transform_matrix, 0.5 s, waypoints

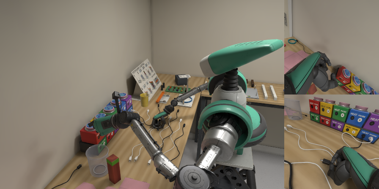R 431 -267 -5, -8 44 -89, 98 19 1, 0, tips 18 38 104, 19 54 106, 6 44 65, -10 41 58, -21 40 53. L 546 241 357, 50 -73 -46, -76 -63 17, 15, tips 18 -26 107, 17 -68 107, 6 -43 74, -10 -40 67, -21 -39 60. Base. Camera 53 972 895, 33 -84 -43, -94 -35 -4
right matrix: -0.179 0.981 -0.076 0.431 0.877 0.194 0.440 -0.267 0.446 0.013 -0.895 -0.005; gripper: 0.000; thumb: 0.018 0.038 0.104; index: 0.019 0.054 0.106; middle: 0.006 0.044 0.065; ring: -0.010 0.041 0.058; little: -0.021 0.040 0.053
left matrix: 0.419 -0.757 0.502 0.546 -0.262 -0.630 -0.731 0.241 0.869 0.175 -0.462 0.357; gripper: 0.015; thumb: 0.018 -0.026 0.107; index: 0.017 -0.068 0.107; middle: 0.006 -0.043 0.074; ring: -0.010 -0.040 0.067; little: -0.021 -0.039 0.060
base: 0.000 0.000 0.000

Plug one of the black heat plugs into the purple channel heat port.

right matrix: -0.124 0.990 -0.064 0.431 0.880 0.140 0.454 -0.266 0.458 0.000 -0.889 0.020; thumb: 0.019 0.048 0.099; index: 0.021 0.044 0.102; middle: 0.006 0.044 0.063; ring: -0.010 0.042 0.056; little: -0.021 0.041 0.051
left matrix: 0.419 -0.757 0.501 0.546 -0.262 -0.630 -0.731 0.241 0.869 0.175 -0.463 0.357; little: -0.021 -0.040 0.059
